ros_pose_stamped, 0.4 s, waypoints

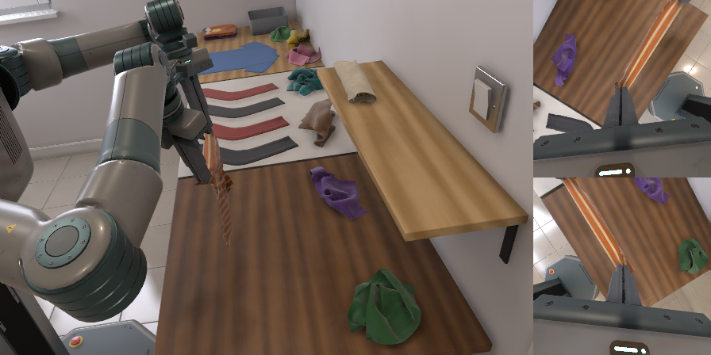R 533 -78 1059, 18 22 -96, 77 -64 0, 2. L 534 150 1060, 17 -21 -96, -76 -64 0, 2. Base. Camera 643 -810 1528, 2 83 -56, 99 -10 -11
right_pose: {position: {x: 0.5327, y: -0.0777, z: 1.0590}, orientation: {x: -0.897, y: -0.419, z: -0.127, w: 0.062}}
right_gripper: {position: 0.0017}
left_pose: {position: {x: 0.5335, y: 0.1496, z: 1.0599}, orientation: {x: 0.898, y: -0.417, z: 0.124, w: 0.060}}
left_gripper: {position: 0.0017}
base: {forward: 0.0000, left: 0.0000, turn_left: 0.000}

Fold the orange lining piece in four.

right_pose: {position: {x: 0.5294, y: -0.0774, z: 1.0562}, orientation: {x: -0.902, y: -0.416, z: -0.090, w: 0.079}}
right_gripper: {position: 0.0000}
left_pose: {position: {x: 0.5302, y: 0.1500, z: 1.0569}, orientation: {x: 0.902, y: -0.415, z: 0.090, w: 0.075}}
left_gripper: {position: 0.0000}
base: {forward: 0.0001, left: 0.0000, turn_left: 0.000}
